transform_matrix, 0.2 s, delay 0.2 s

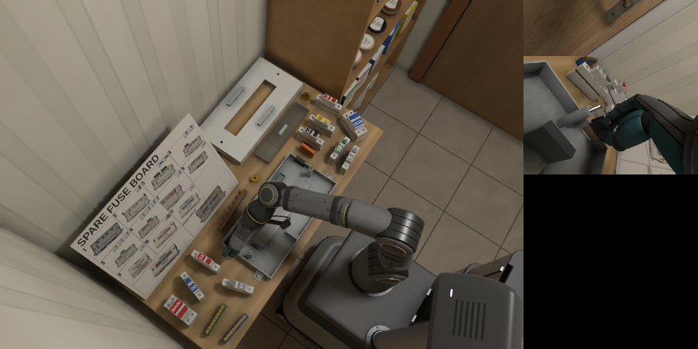R 420 214 51, 23 20 -95, -2 98 20, 7, tips 13 31 103, 19 50 105, 5 51 105. Base. Camera 221 409 1290, 19 -31 -93, -81 -58 3
matrix: -0.972 -0.019 0.233 0.420 0.029 0.979 0.203 0.214 -0.232 0.204 -0.951 0.051; gripper: 0.007; thumb: 0.013 0.031 0.103; index: 0.019 0.050 0.105; middle: 0.005 0.051 0.105
base: 0.000 0.000 0.000

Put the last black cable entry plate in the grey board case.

matrix: -0.972 -0.019 0.234 0.420 0.029 0.979 0.203 0.213 -0.233 0.204 -0.951 0.045; gripper: 0.000; thumb: 0.015 0.046 0.098; index: 0.018 0.042 0.102; middle: 0.005 0.044 0.101
